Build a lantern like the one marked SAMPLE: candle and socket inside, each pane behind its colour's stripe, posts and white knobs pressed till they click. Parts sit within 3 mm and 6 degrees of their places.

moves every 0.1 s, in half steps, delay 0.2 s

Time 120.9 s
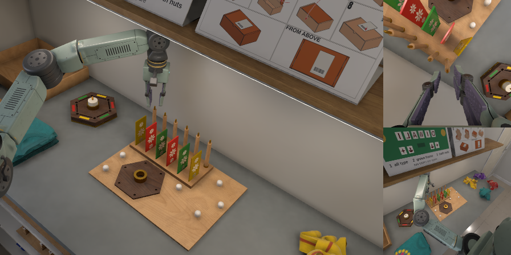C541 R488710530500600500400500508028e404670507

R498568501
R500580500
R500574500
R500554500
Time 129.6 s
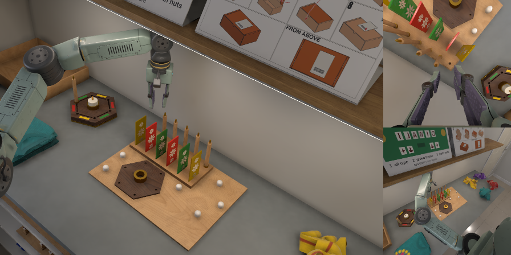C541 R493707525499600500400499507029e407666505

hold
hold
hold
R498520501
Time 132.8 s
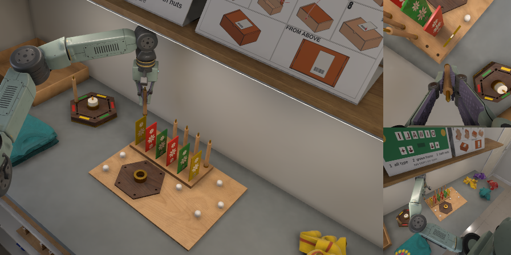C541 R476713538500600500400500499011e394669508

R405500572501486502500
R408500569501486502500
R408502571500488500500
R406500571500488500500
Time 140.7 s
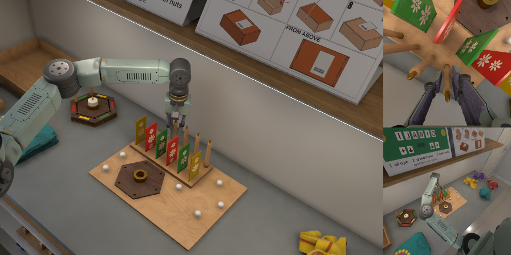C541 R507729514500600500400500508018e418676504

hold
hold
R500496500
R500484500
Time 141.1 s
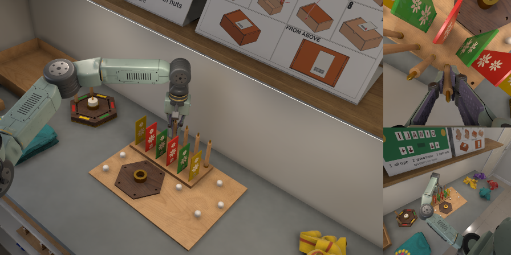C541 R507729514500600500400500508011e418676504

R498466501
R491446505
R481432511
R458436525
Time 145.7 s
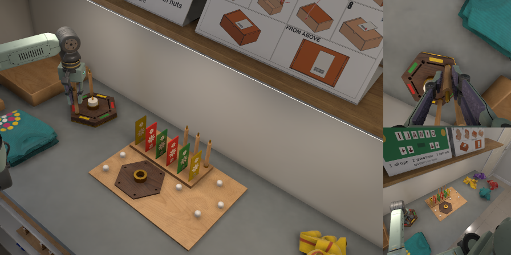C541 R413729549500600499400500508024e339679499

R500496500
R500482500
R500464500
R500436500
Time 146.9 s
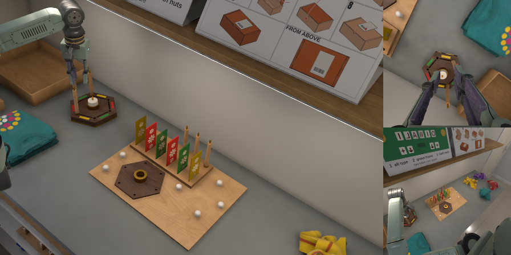C541 R421703546501600500400501508029e346666499

R600506458
R600506458500500500500
R604506457
R602506458e578488511
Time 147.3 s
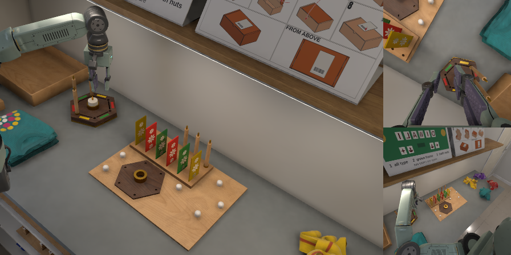C541 R442703537500600500400500508029e359664503

R598506459
R602504458
R604506457
R604506457
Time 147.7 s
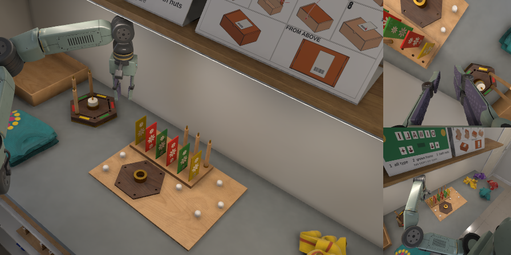C541 R463705528500600500400500508029e376662506

R600506458
R602506458
R602506459
R600506460
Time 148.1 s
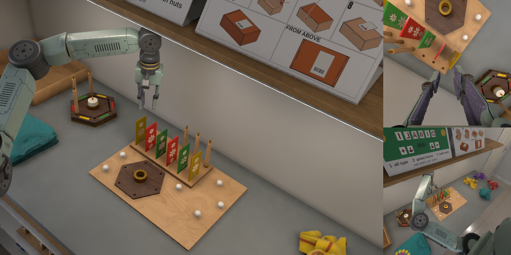C541 R485706520500600499400500508029e395662506

R600506458
R594506460
R581508465
R555512476
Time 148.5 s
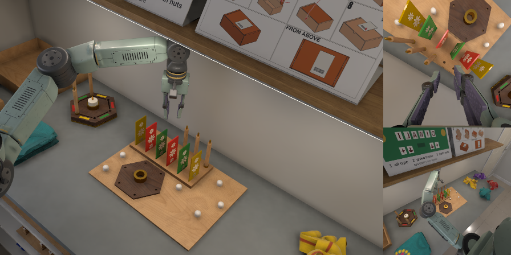C541 R506707511500600499400500508029e416664501

R530514489
R510510499
R502504499
hold
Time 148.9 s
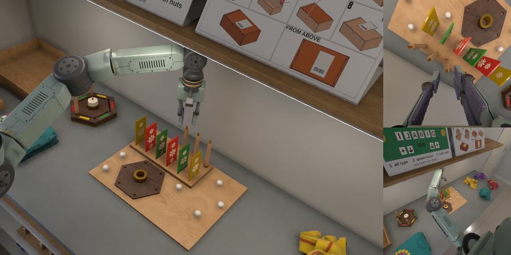C541 R517709507500600500400500508029e429666495

hold
R500520500
R500542500
R500568500
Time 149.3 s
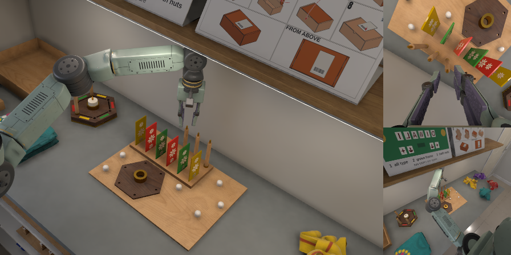C541 R517710507500600500400500508029e429666496

R500580500
R498576501
R498554501
R499528498
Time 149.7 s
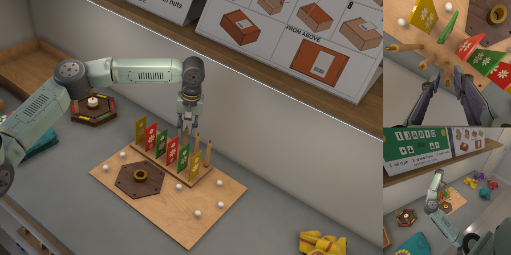C541 R517725507500600500400500508029e428672498

hold
hold
R500500500500500500471
hold
hold
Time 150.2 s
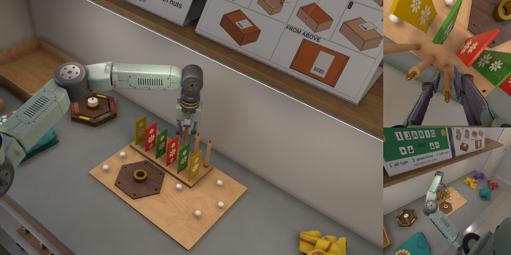C541 R517730506500600500400500508029e427675500

hold
hold
hold
hold
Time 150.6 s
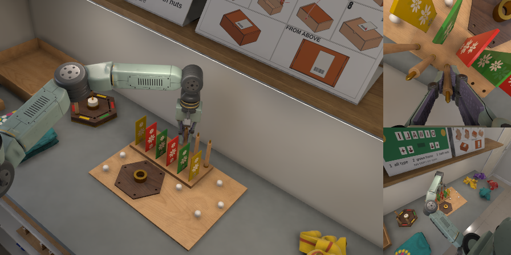C541 R517730506500600500400500508012e427675500

hold
R500496500
R500484500
R499466503
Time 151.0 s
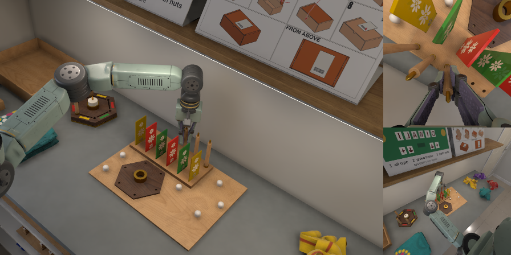C541 R517730506500600500400500508011e427675500

R492446507
R481434517500498500500
R460440536500496500500
R438458554500496500500
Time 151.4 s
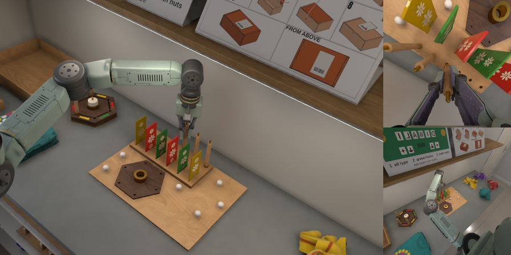C541 R516723507500600500400500508011e427672499

R424478567500496500500
R416490574500496500500
R414498575499494503500e429494521
R414500575499494503500e429494517
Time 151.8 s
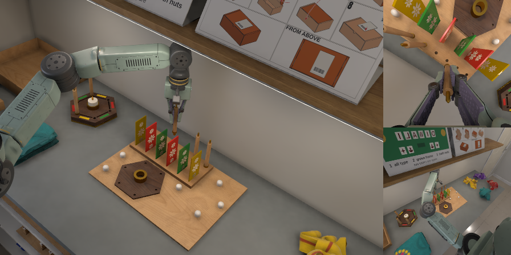C541 R505714517501600500400501505011e416668502

R415500577501494502500
R414500575500494500500
R412500576500494500500
R414498575500494500500
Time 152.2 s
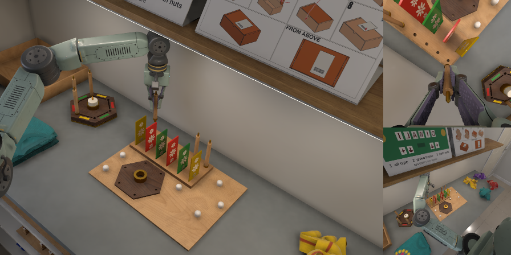C541 R486713533500600500400500501011e401667507

R416498574501494502500
R413500578501494502500
R414500575500496500500
R412500576500496500500
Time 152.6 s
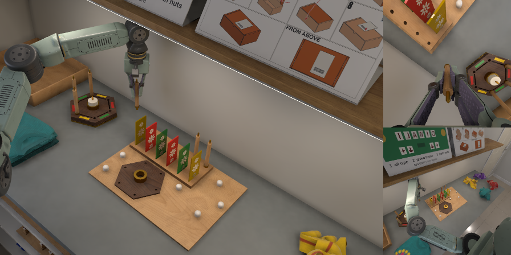C541 R468713549500600500400500497011e389668508

R416504574501494502500
R420512573
R435526557502496499500
R450542543
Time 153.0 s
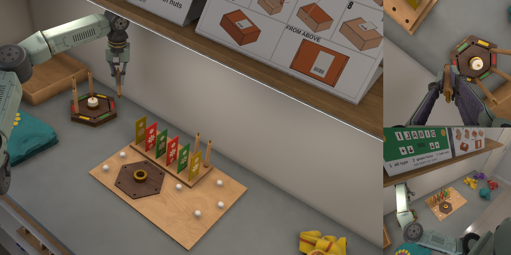C541 R449714565500600499400500493011e381669509

R473548525
R491542510501498502500
R499524503
R500508500500500500500
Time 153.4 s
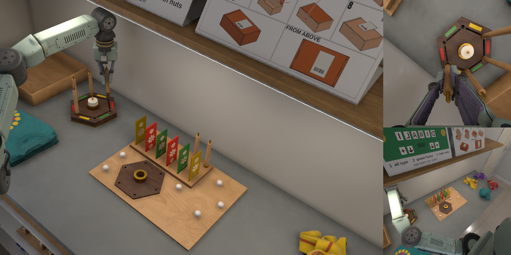C541 R439721574501600500400501491011e377674510

hold
hold
R502504499
R502508499
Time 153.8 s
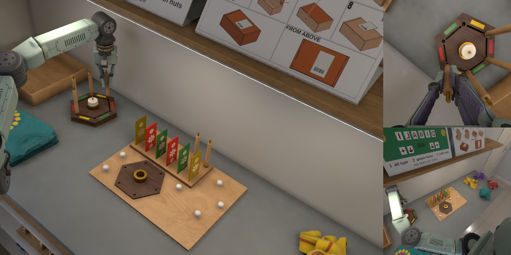C541 R438724575500600500400500491011e376675510

R500510500
R500512500
R500514500
R500516500
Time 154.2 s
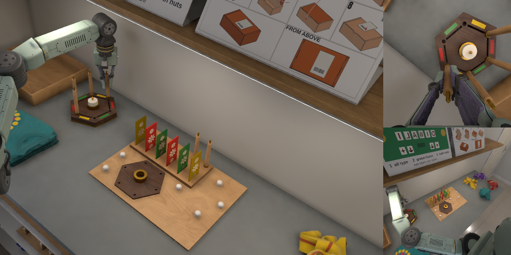C541 R439726574500600500400500491011e376676510

R500516500
R500516500
R500516500
R500520500
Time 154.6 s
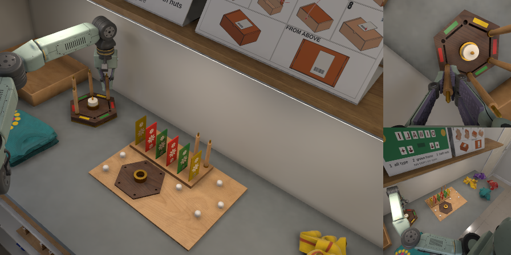C541 R439728574500600500400500491011e376677511

R500522500
R500520500
hold
hold
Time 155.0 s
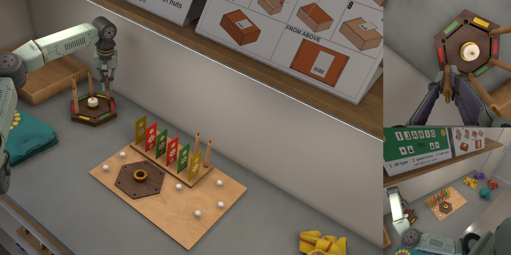C541 R439729574500600501400500491011e375677511

R500510500
R500502500498500501515
R500500500
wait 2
R500496500
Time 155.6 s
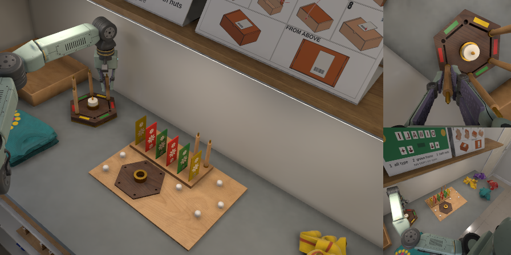C541 R439729574500600500400500491019e376677511

R500482500
R500462500
R500434500
R502412499
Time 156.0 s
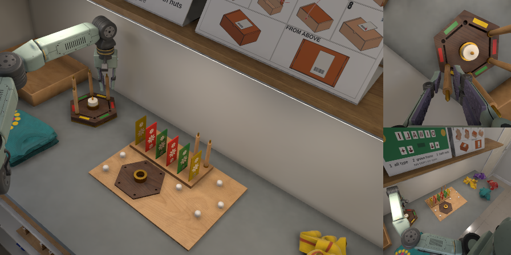C541 R439727574500600500400500491026e376677510

R505408496
R511420490500502500503
R527442475
R547464458500502500500
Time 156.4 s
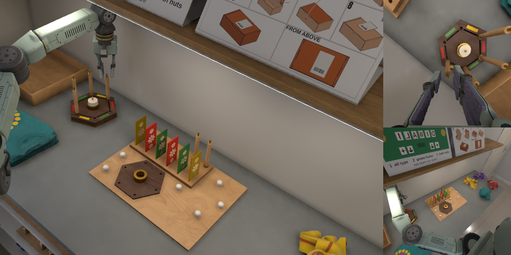C541 R439711574500600500400500491026e380669509

R568486442500504500500
R578500434
R585506428500504500500
R586506425500506500500
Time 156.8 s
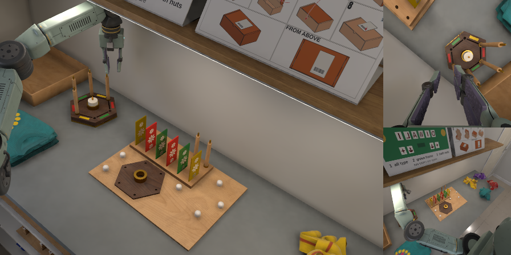C541 R448702566500600500400500493029e383665507

R584506426
R584506426498504501500e544492493
R583506428500506500500
R585506428499506498500
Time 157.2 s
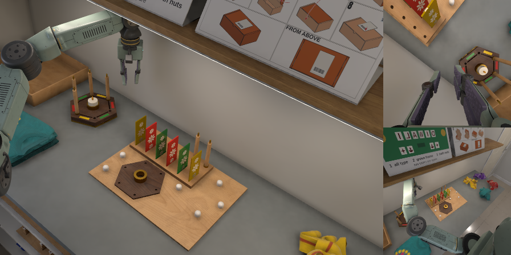C541 R466704550500600500400500496029e390664507

R584506426499506498500
R584506426498506501500
R586506425500506500500
R583506430499504498500
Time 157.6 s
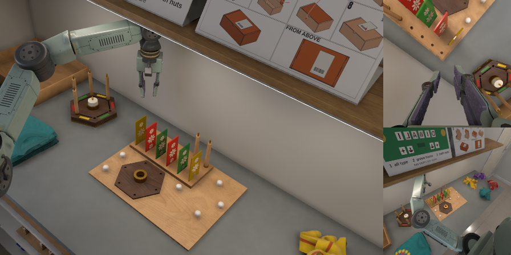C541 R484705535500600500400500500029e401663505

R585506428499504498500
R583506428500504500500
R586506425500506500500
R583506428
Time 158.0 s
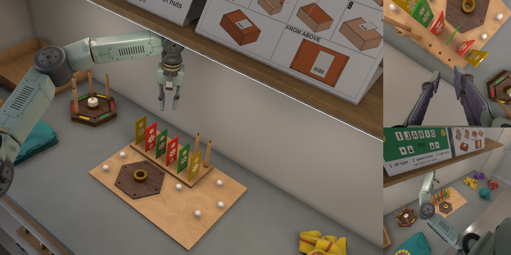C541 R502706520500600500400500504029e416664501

R579506430499504498500
R566506441501504497500
R547510460
R526514478
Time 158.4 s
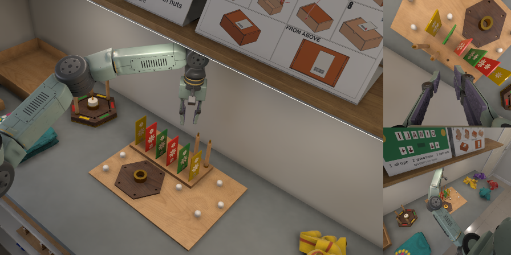C541 R520707505499600499400500507029e432665493

R512512492
hold
hold
hold
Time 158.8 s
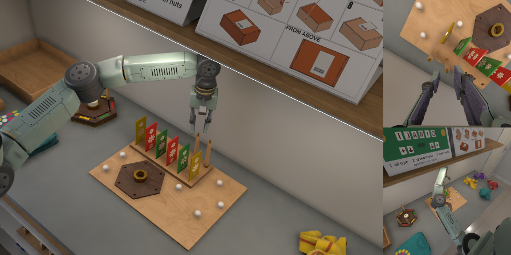C541 R527710499500600500400500508029e439667489

R498520501
R498542501
R498568501
R500580500
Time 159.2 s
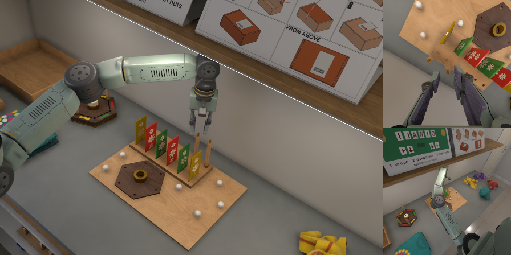C541 R527713499500600500400500508029e438667490

R500574500
R500556500
R499528498
R500510500
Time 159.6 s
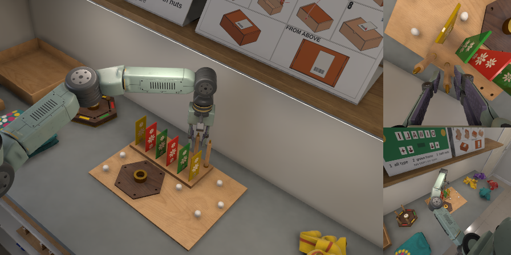C541 R526728499500600500400500508029e437674493

R500500500
R500500500500500500471
hold
hold
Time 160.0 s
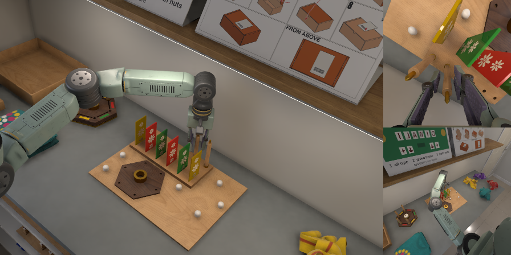C541 R526730499500600500400500508029e436676494

hold
hold
hold
hold
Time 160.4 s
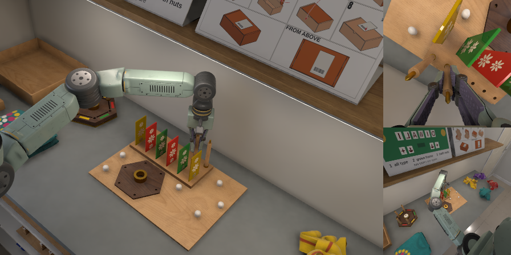C541 R526730499500600500400500508012e436676494

hold
R500496500
R500484500
R498468501
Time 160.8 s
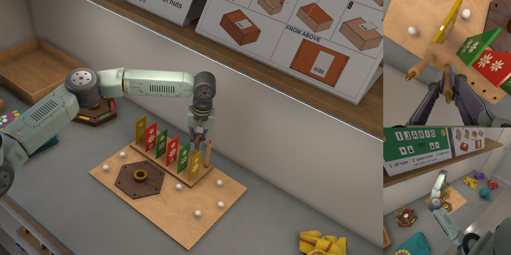C541 R526730499500600500400500508011e436676494

R493450505500496500500
R484436514500492500500
R462440530500488500500
R441454544498484501500
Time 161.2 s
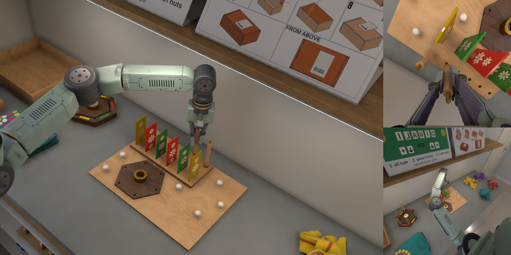C541 R526722499501600500400501506011e436673494

R427474558498480501500
R419488565499478503500e424480531
R414494569501476502500
R413496565500476500500
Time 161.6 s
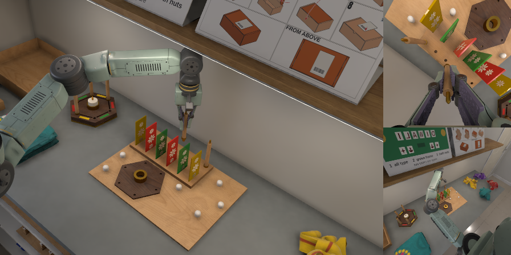C541 R513714509501600500400501493011e426667498

R410498564500476500500
R408498558499476503500
R404496553499474503500
R402496547500474500500
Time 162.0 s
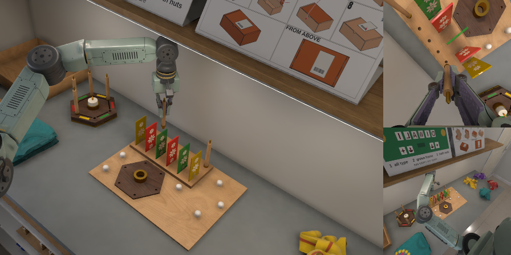C541 R494713523501600500403501476011e408664504

R400498542500474500500
R398498536498474501500
R397496532499474503500
R396496530499476503500
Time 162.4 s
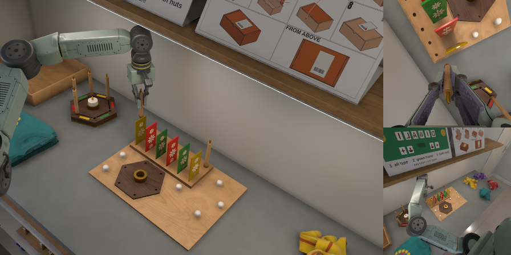C541 R473712532501600500409501458011e389663507

R396498530500476500500
R396500530500476500500
R397506528498478501500
R403516526499480503500
